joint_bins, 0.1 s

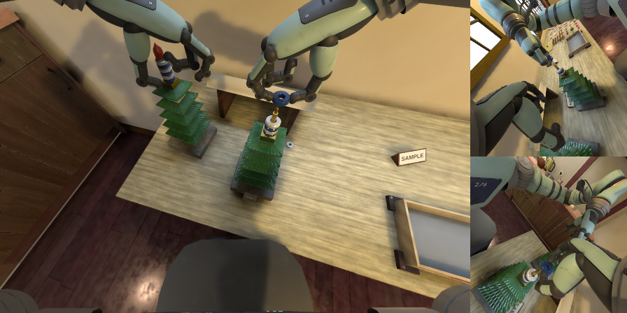R joints 106 67 -44 122 144 -88 29, 384 -60 297, -2 0 -100, 11 99 0, 11, tips 15 23 91, 15 54 92, 5 38 53. L joints 98 66 -37 119 139 -95 35, 420 82 294, 1 0 -100, -24 97 0, 30, tips 12 -10 91, 13 -69 91, 5 -37 62. Torso joints 129. Base. Head 0 46. Camera 217 1 452, 46 0 -89, 0 -100 0

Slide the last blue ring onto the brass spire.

128 128 128 128 128 128 128 0 128 128 128 128 128 128 128 128 128 128 128 128 128 128 128 128 95 128 128 128 128 128 128 128 128 128 128 128 128 128 128 128
